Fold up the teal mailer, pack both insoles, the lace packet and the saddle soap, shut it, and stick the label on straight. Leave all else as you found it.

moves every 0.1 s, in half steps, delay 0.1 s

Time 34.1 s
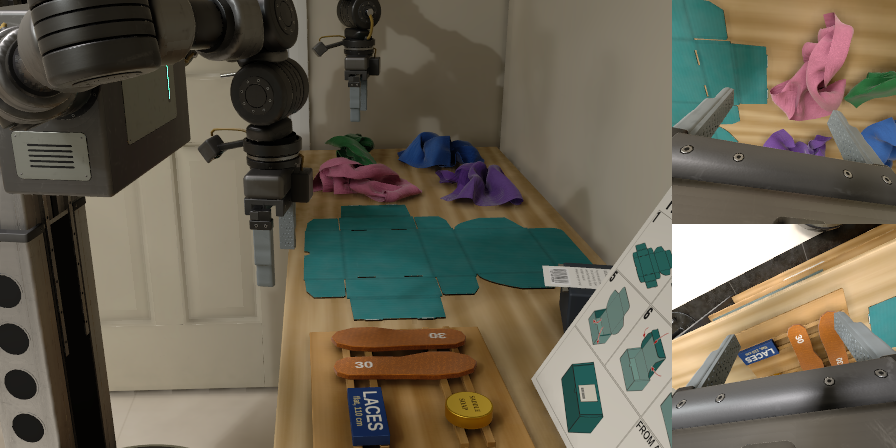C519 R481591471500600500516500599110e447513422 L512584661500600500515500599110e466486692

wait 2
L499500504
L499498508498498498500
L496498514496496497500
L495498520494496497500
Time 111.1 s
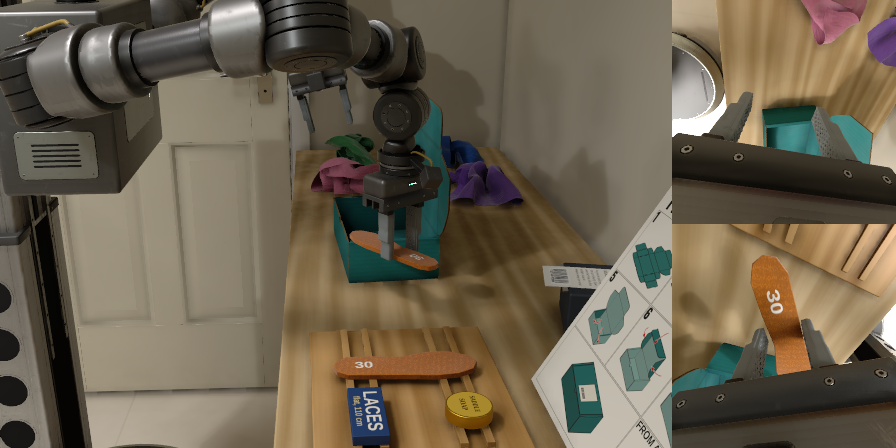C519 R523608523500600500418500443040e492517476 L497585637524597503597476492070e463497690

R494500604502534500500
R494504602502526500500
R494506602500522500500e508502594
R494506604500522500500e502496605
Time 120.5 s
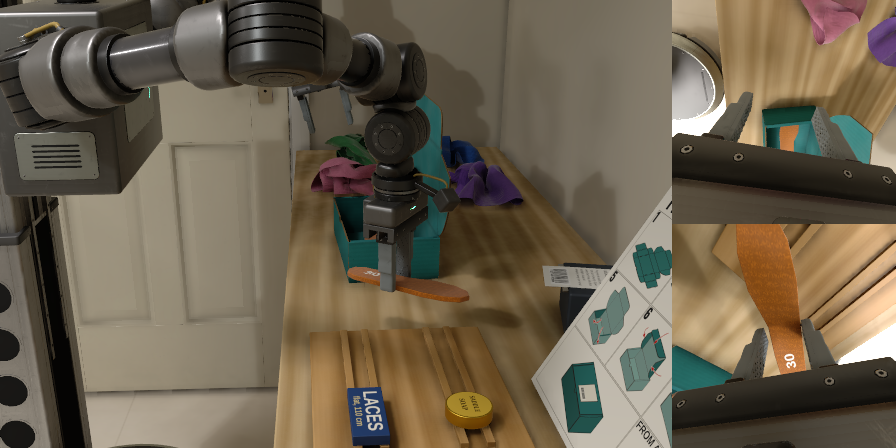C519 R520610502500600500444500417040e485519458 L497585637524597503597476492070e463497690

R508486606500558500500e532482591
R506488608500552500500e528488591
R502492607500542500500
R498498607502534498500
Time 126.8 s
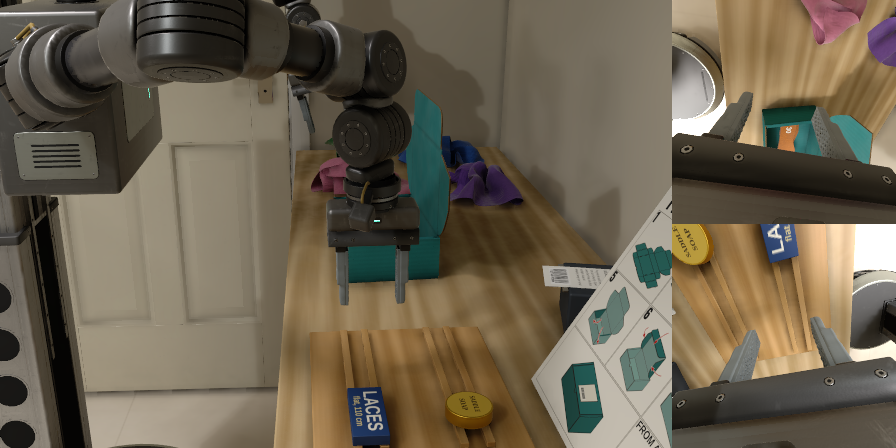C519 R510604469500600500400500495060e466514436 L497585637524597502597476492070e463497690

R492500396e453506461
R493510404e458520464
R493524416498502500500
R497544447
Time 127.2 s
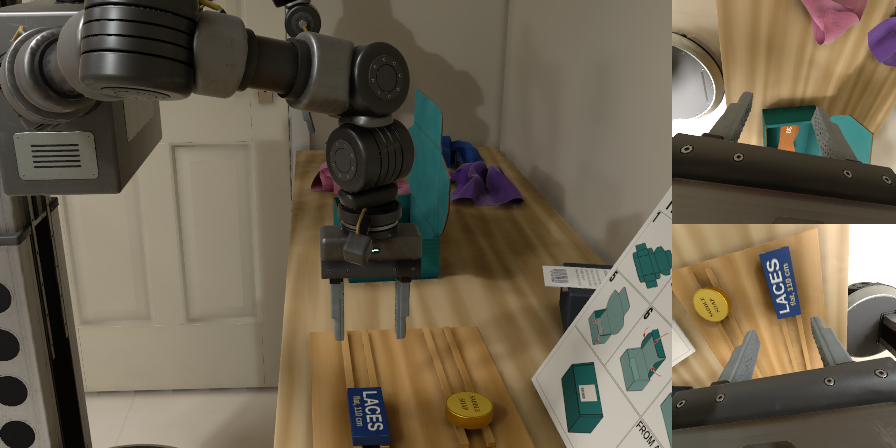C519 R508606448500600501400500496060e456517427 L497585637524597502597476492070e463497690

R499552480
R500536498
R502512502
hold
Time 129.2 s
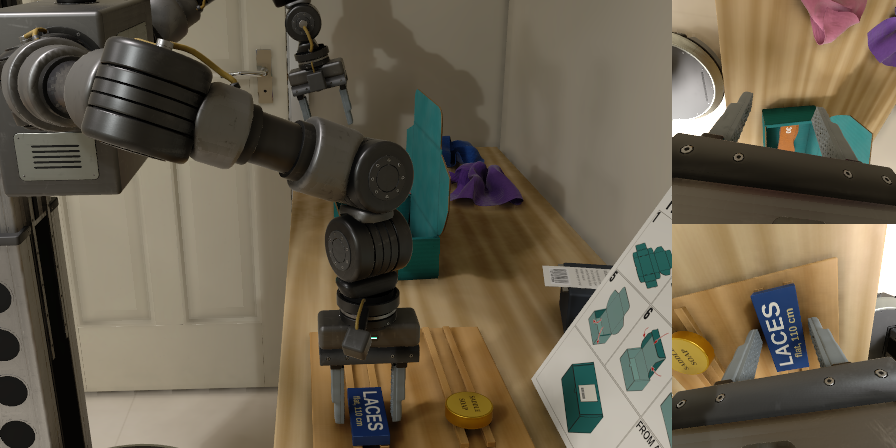C519 R508628442500600500400500495052e456530425 L497585637524597502597476492070e463497690

R500500500500500500497
hold
R498500502500500500497
hold
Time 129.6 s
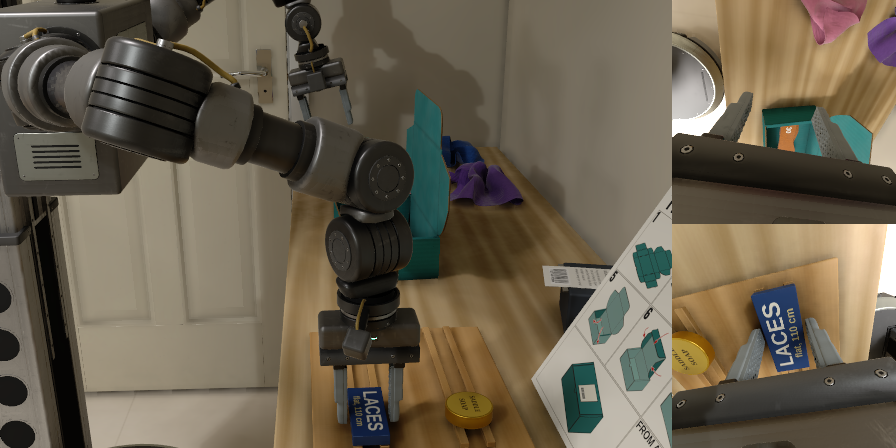C519 R508628442500600500400500495049e457530425 L497585637524597502597476492070e463497690

R500498500500500500497
hold
R500500500500500500497
hold
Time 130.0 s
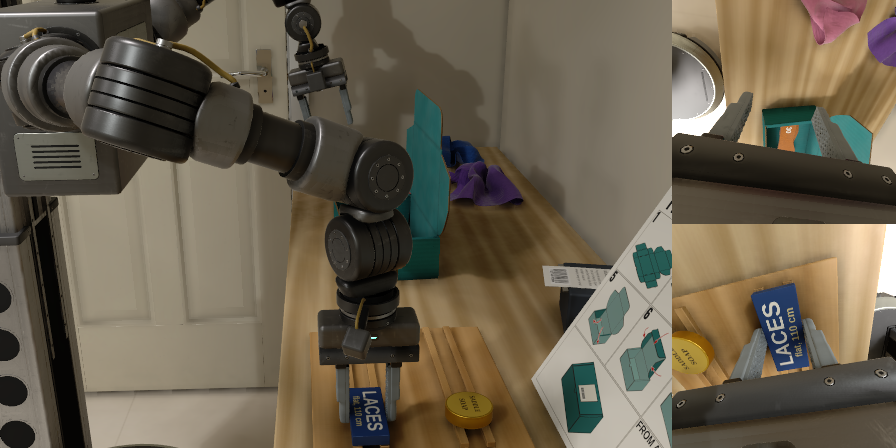C519 R508628442500600500400500495041e456530425 L497585637524597502597476492070e463497690

R500500500500500500497
hold
hold
hold
R500500500500500500497
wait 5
R500474500
R499448506
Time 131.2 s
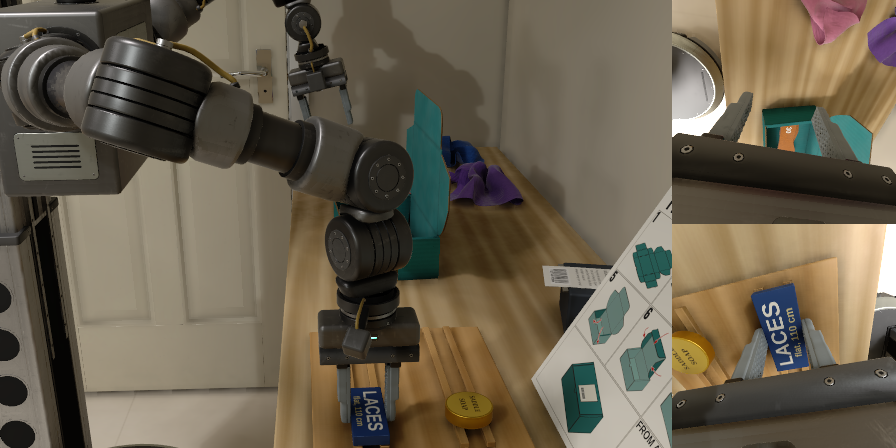C519 R508628442500600500400500495040e456530425 L497585637524597502597476492070e463497690

R504436531
R508440558500498500500
R515458583
R519478599
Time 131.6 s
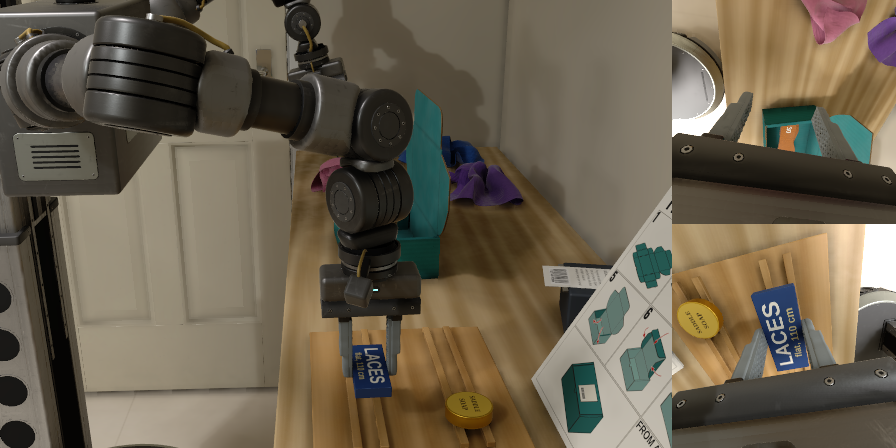C519 R509615450501600500400500494040e457525425 L497585637524597503597476492070e463497690

R518490605e556482548
R518490607e557482554
R516488605500498500500e555486556
R518488607e556490562
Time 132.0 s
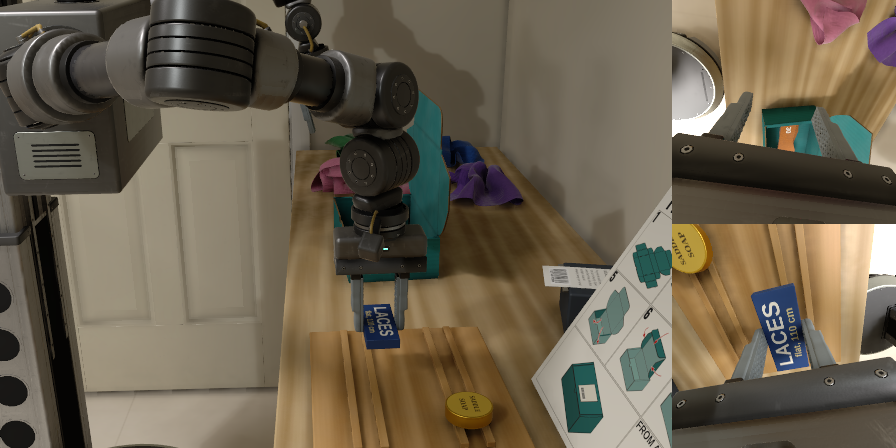C519 R513612472500600499400500494040e467521435 L497585637524597503597476492070e463497690

R518488607502498500500e554488566
R518490605e551490569
R518488605e550492575
R516488603500498500500e546492577
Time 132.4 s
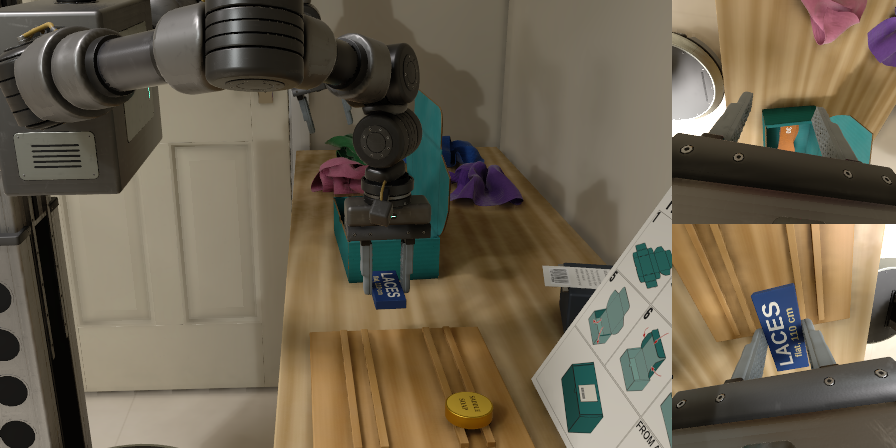C519 R517610494500600500400500493040e479519449 L497585637524597503597476492070e463497690

R518488605e543482586
R518490607e538474594
R514490607e534480593
R510492606e530492593
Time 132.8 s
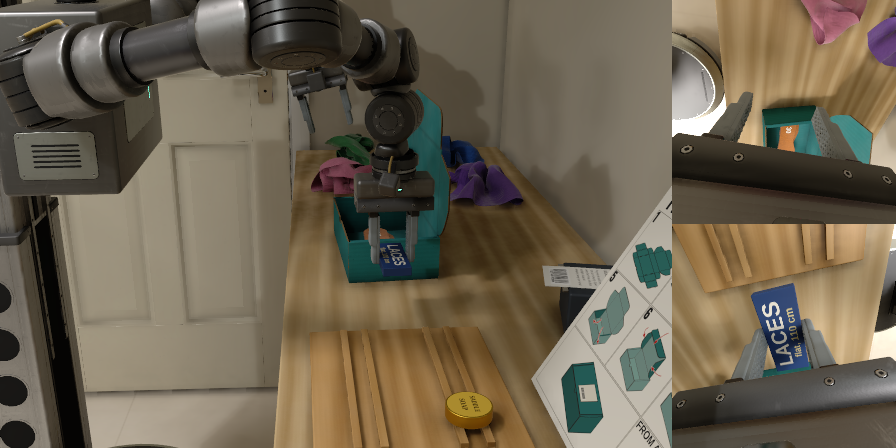C519 R521608517500600500400500492040e488516467 L497585637524597503597476492070e463497690

R506496606500498500500
R502498607
R498500607
R496502608
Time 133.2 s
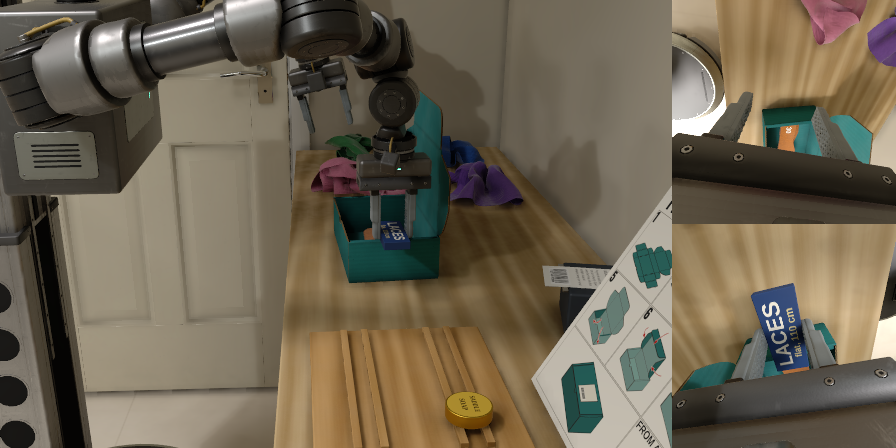C519 R522607539500600499400500491040e494515487 L497585637524597503597476492070e463497690

R494504608
R494504606e501506597
R494504606e495504600
R496502606502498498500
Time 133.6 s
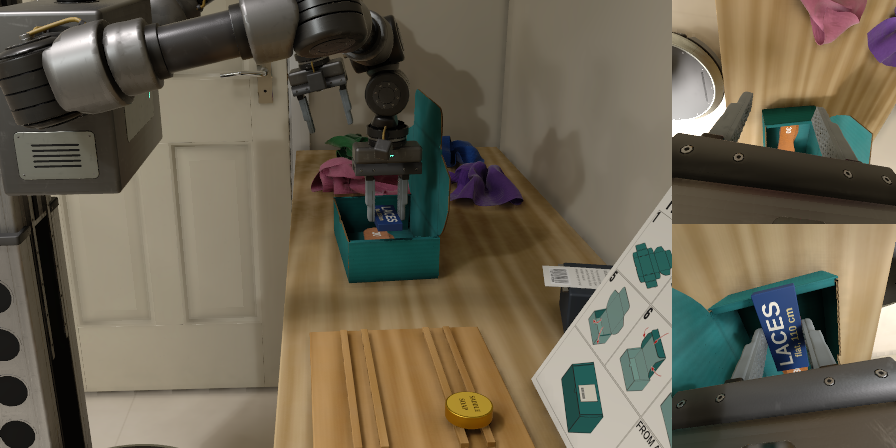C519 R520608559500600499400500491040e496517508 L497585637524597503597476492070e463497690

R494504608
R494504606
R494502590
R497500568
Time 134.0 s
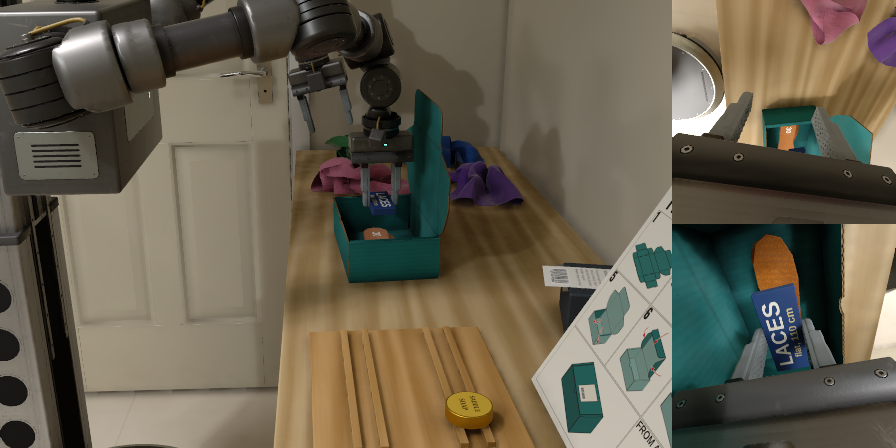C519 R519608584500600500400500490040e493520530 L497585637524597503597476492070e463497690

R497500536
R498500512500500500500
hold
hold
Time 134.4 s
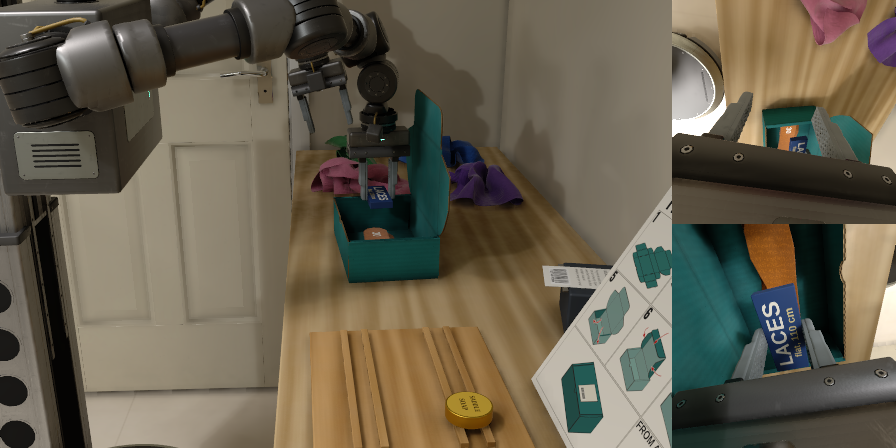C519 R519609591500600500400500490040e489522540 L497585637524597502597476492070e463497690

hold
R500500500
R500514500
R502540500500504500500
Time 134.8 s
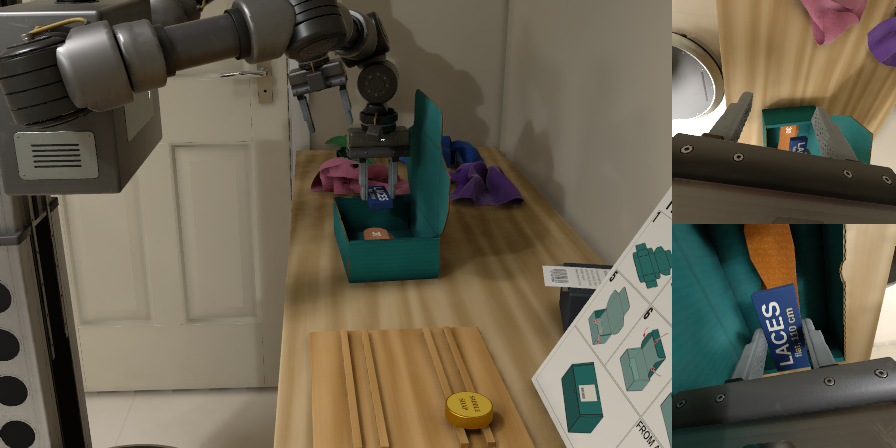C519 R519609591500600500400500490040e489522540 L497585637524597502597476492070e463497690

R502560500
R502572500
R500564502
R500548500
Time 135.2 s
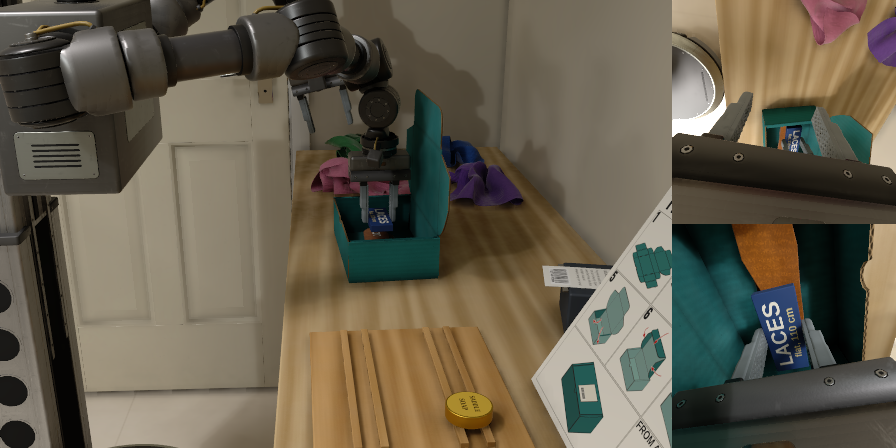C519 R519622591500600500400500492040e490530541 L497585637524597502597476492070e463497690

R500526500
R498510500
R500502500500500500518
hold
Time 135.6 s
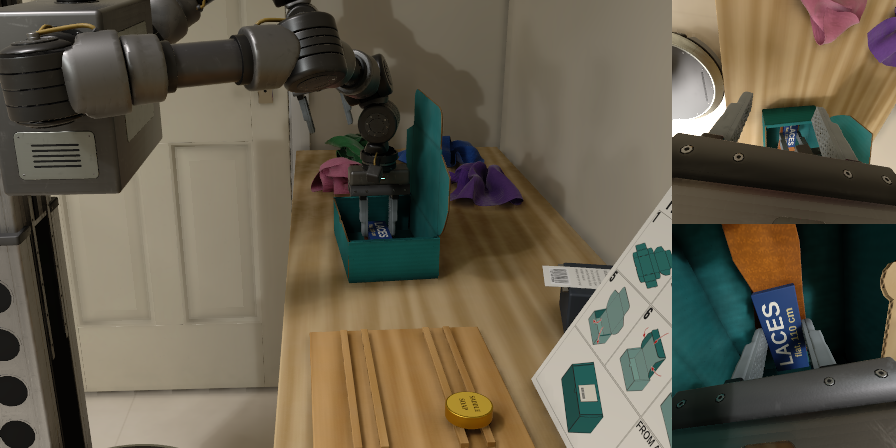C519 R519627591500600500400500492040e490535542 L497585637524597502597476492070e463497690

hold
hold
hold
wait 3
R500472500
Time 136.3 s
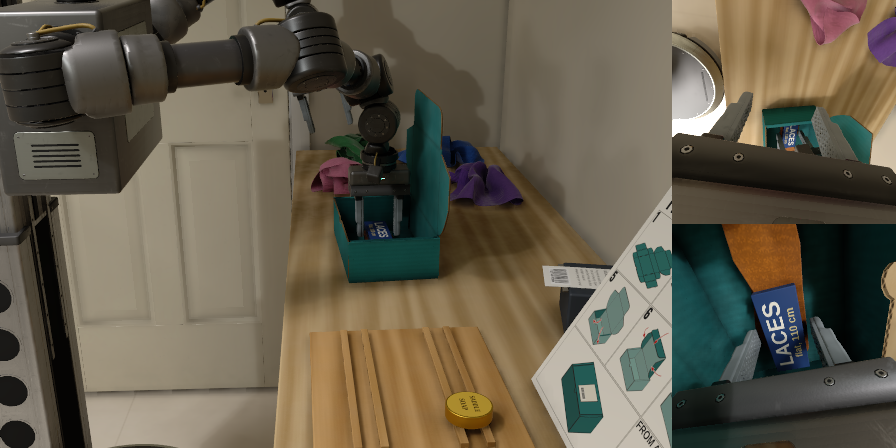C519 R519627591500600500400500492058e490535542 L497585637524597502597476492070e463497690

R500442498e501454490
R499414494e500434484
R500408486500496500500e499428476
R504428452500484500500
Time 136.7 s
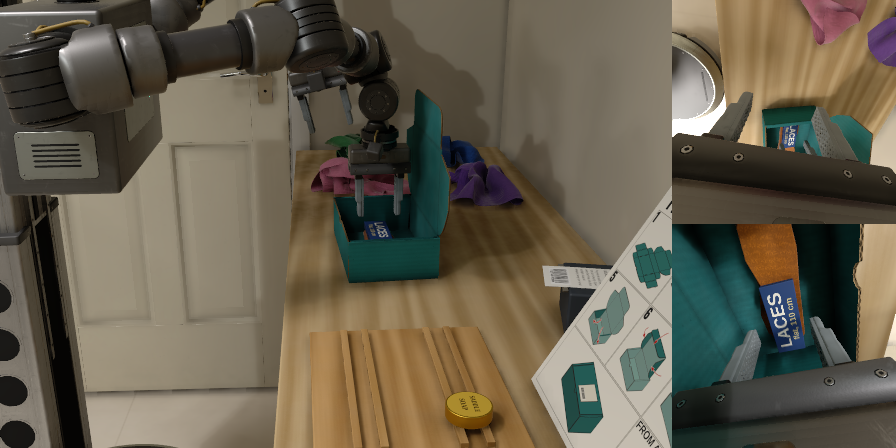C519 R519614591500600500400500492058e490527540 L497585637524597502597476492070e463497690

R509462416500474500500
R514486395500468500500
R517496387500466500506
R515498391500468502500
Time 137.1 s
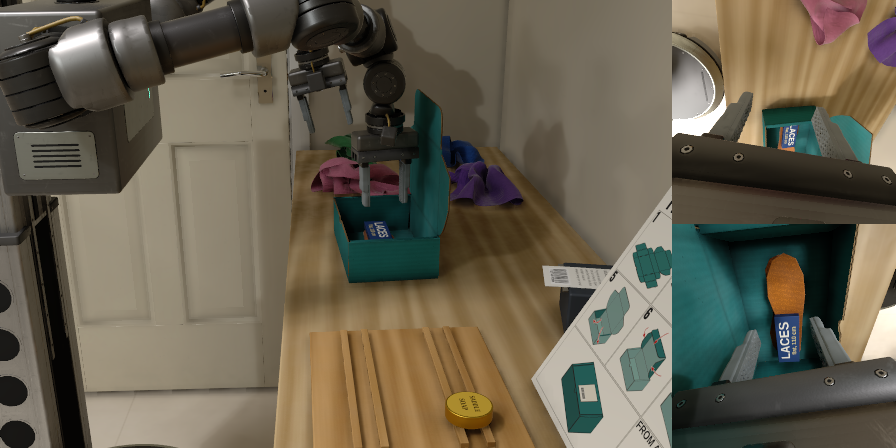C519 R521606573501600500404501473058e493517524 L497585637524597502597476492070e463497690

R512498393500466502500
R512498395500466500500e500480411
R513498391498466500500e494478412
R513498391500468500500e491482416
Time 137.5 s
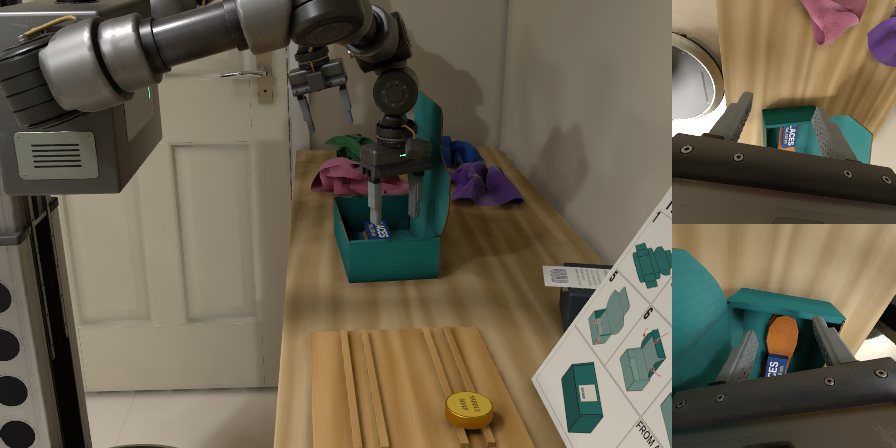C519 R524606551500600500413501450064e495513504 L497585637524597502597476492070e463497690

R513498391500468500500e487484418
R515498391500468500500
R514498393500466500505
R514498393498466500500
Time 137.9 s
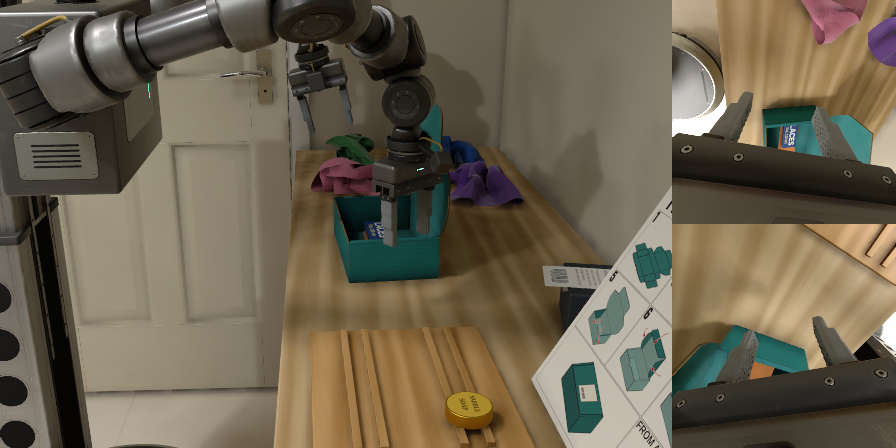C519 R527606530500600501426501433064e492509485 L497585637524597502597476492070e463497690

R512498393498466500500e480506425
R512498393500466500500e478518420
R515498391500468500500e477518428
R515498389500468500500
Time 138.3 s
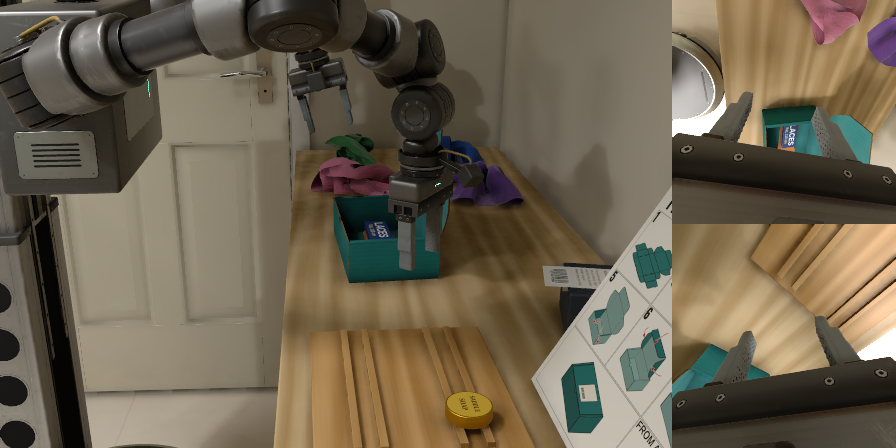C519 R530605505500600501447501415069e488510469 L497585637524597502597476492070e463497690

R515498391498466500500e475510444
R512498393498466500500e475510448
R512498393500466500505e478508457
R514498393500466500500e479510461
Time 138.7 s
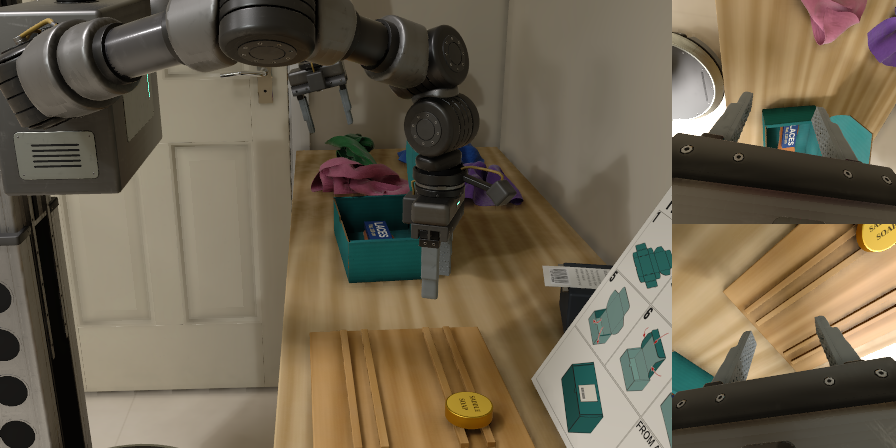C519 R533605482500600500469500405069e482513456 L497585637524597502597476492070e463497690

R515498391498466500500e482516465
R513498391498466500500e485512474
R514500395500466500500e490516481
R513510401500468500500e494522485
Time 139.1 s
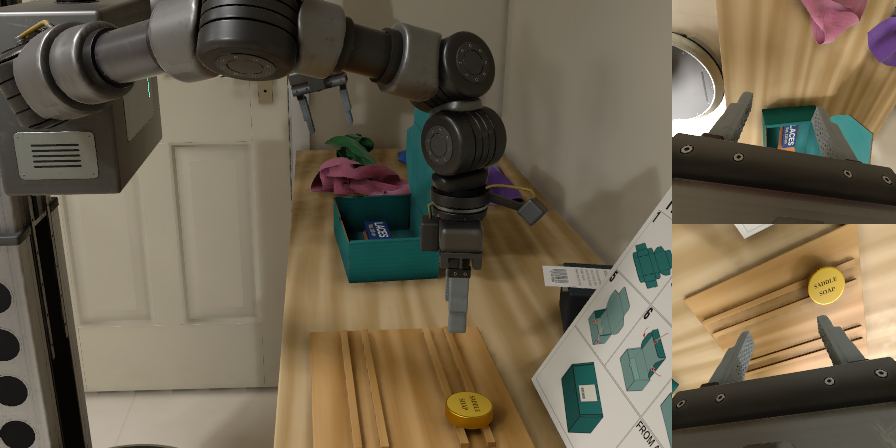C519 R536604459500600500493500400074e478515449 L497585637524597502597476492070e463497690

R512524413498472500500e503532492
R507544444498482500500e507544495
R503552478
R501538496
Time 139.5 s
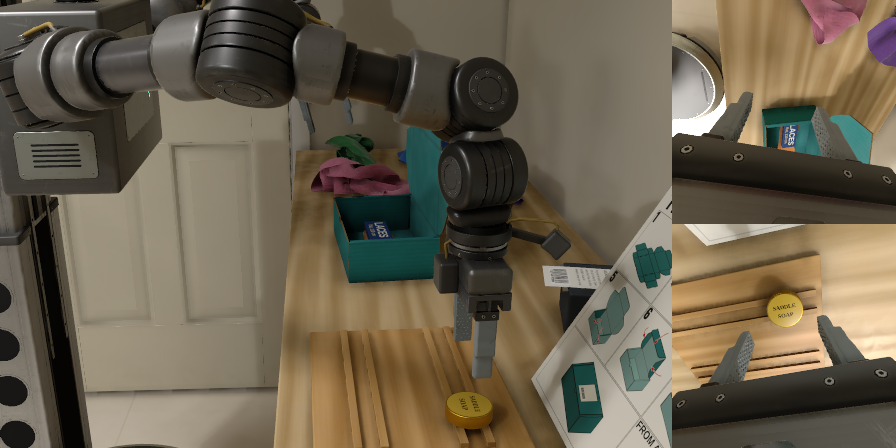C519 R538611444500600500510500400074e479522447 L497585637524597502597476492070e463497690

R502512502
hold
hold
hold
